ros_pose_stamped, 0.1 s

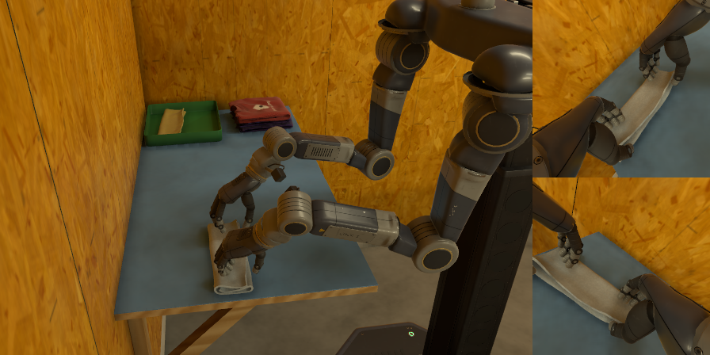R 520 -83 842, 5 11 -99, 99 9 6, 42, tips 15 18 124, 21 75 125, 4 76 126, -13 76 122, -28 78 109. L 513 71 842, -1 -17 -99, -91 42 -6, 42, tips 15 -18 125, 21 -76 125, 4 -75 125, -13 -75 122, -28 -78 109. Base. Camera 580 924 1564, -12 -86 -50, -99 14 -1
right_pose: {position: {x: 0.5198, y: -0.0830, z: 0.8425}, orientation: {x: -0.671, y: -0.739, z: -0.058, w: 0.017}}
right_gripper: {position: 0.0422}
right_thumb: {thumb_x: 0.0150, thumb_y: 0.0182, thumb_z: 0.1241}
right_index: {index_x: 0.0209, index_y: 0.0754, index_z: 0.1254}
right_middle: {middle_x: 0.0040, middle_y: 0.0755, middle_z: 0.1256}
right_ring: {ring_x: -0.0125, ring_y: 0.0756, ring_z: 0.1217}
right_little: {little_x: -0.0277, little_y: 0.0777, little_z: 0.1095}
left_pose: {position: {x: 0.5128, y: 0.0707, z: 0.8419}, orientation: {x: 0.534, y: -0.841, z: 0.067, w: 0.049}}
left_gripper: {position: 0.0421}
left_thumb: {thumb_x: 0.0150, thumb_y: -0.0183, thumb_z: 0.1246}
left_index: {index_x: 0.0210, index_y: -0.0755, index_z: 0.1251}
left_middle: {middle_x: 0.0037, middle_y: -0.0753, middle_z: 0.1254}
left_ring: {ring_x: -0.0127, ring_y: -0.0754, ring_z: 0.1217}
left_little: {little_x: -0.0278, little_y: -0.0777, little_z: 0.1092}
base: {forward: 0.0000, left: 0.0000, turn_left: 0.000}

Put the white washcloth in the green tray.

right_pose: {position: {x: 0.5218, y: -0.0830, z: 0.8328}, orientation: {x: -0.671, y: -0.739, z: -0.063, w: 0.016}}
right_thumb: {thumb_x: 0.0151, thumb_y: 0.0181, thumb_z: 0.1241}
right_index: {index_x: 0.0208, index_y: 0.0756, index_z: 0.1254}
right_middle: {middle_x: 0.0041, middle_y: 0.0756, middle_z: 0.1255}
right_ring: {ring_x: -0.0125, ring_y: 0.0749, ring_z: 0.1216}
right_little: {little_x: -0.0280, little_y: 0.0781, little_z: 0.1094}
left_pose: {position: {x: 0.5147, y: 0.0705, z: 0.8323}, orientation: {x: 0.534, y: -0.841, z: 0.068, w: 0.048}}
left_gripper: {position: 0.0419}
left_thumb: {thumb_x: 0.0151, thumb_y: -0.0179, thumb_z: 0.1238}
left_index: {index_x: 0.0209, index_y: -0.0756, index_z: 0.1251}
left_middle: {middle_x: 0.0038, middle_y: -0.0754, middle_z: 0.1253}
left_ring: {ring_x: -0.0129, ring_y: -0.0749, ring_z: 0.1216}
left_little: {little_x: -0.0277, little_y: -0.0779, little_z: 0.1092}
base: {forward: 0.0000, left: 0.0001, turn_left: 0.000}
